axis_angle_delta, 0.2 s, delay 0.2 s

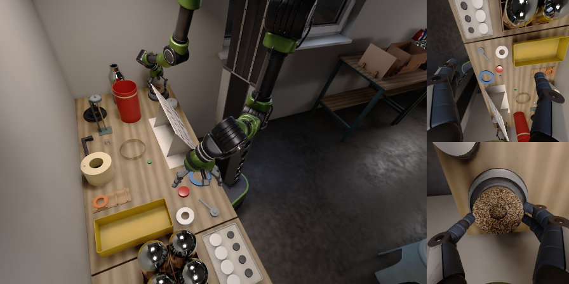R 34 -602 74, 0 0 -100, 95 -32 0, 80, tips 0 -48 145, 12 49 147, -12 48 146. L 474 293 390, 0 0 -100, 83 -56 0, 126, tips 0 75 145, 12 -74 147, -12 -74 147. Base. Camera 766 570 1041, -52 -42 -74, -72 69 11

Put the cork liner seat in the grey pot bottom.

right position: 0.0 0.0 -1.3; rotation: -0.90 -0.06 -0.43 0.1; gripper: 6.5; thumb: 0.0 1.4 0.0; index: 0.0 -1.2 0.0; middle: 0.0 -1.4 0.0
left position: 0.0 0.0 0.0; rotation: -1.00 0.04 -0.01 0.1
base: 0.0 0.0 0.0
